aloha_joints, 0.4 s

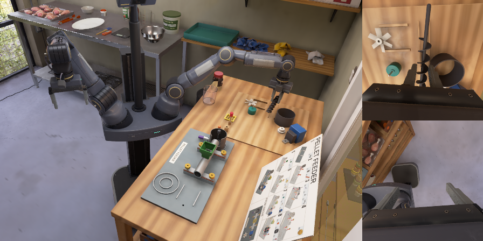R joints -34 -13 -26 89 -26 105 3, 298 -339 249, 0 0 -100, 0 -100 0, 110. L joints 68 34 34 39 -34 96 80, 334 698 109, 0 0 -100, 78 63 0, 26. Torso joints 586. Base. Camera 1303 -235 910, -73 29 -62, 33 94 5
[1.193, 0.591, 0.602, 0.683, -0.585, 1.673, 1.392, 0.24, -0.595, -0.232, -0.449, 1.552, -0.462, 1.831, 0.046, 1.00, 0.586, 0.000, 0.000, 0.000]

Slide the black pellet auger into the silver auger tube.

[1.183, 0.462, 0.673, 0.839, -0.575, 1.691, 1.010, 0.00, -0.595, -0.232, -0.449, 1.552, -0.462, 1.830, 0.046, 1.00, 0.586, 0.000, 0.000, 0.000]
